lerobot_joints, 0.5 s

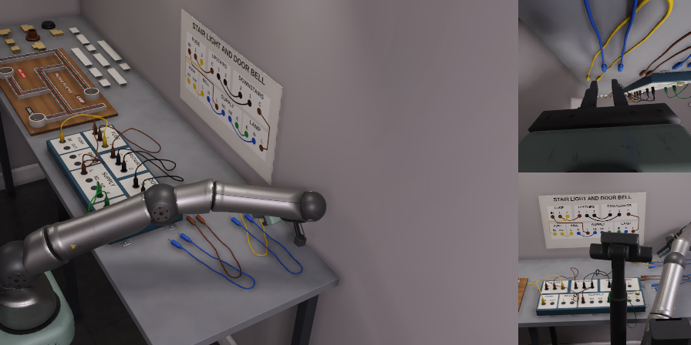R joints 21 59 -14 38 56 112 61, 662 -128 62, -8 77 -63, -99 -10 0, 26. Torso joints 342. Base. Camera -151 -1177 1168, 49 64 -59, 83 -55 9
{"j1.pos": 20.5, "j2.pos": 59.2, "j3.pos": -14.4, "j4.pos": 38.0, "j5.pos": 55.6, "j6.pos": 112.2, "j7.pos": 61.4, "grip.pos": 23, "t1.pos": 342.1, "forward.pos": 0.0, "left.pos": 0.0, "turn_left.pos": 0.0}

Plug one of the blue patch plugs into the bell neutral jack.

{"j1.pos": 20.6, "j2.pos": 59.4, "j3.pos": -14.2, "j4.pos": 38.5, "j5.pos": 55.6, "j6.pos": 111.8, "j7.pos": 61.0, "grip.pos": 23, "t1.pos": 342.1, "forward.pos": 0.0, "left.pos": -0.1, "turn_left.pos": 0.0}
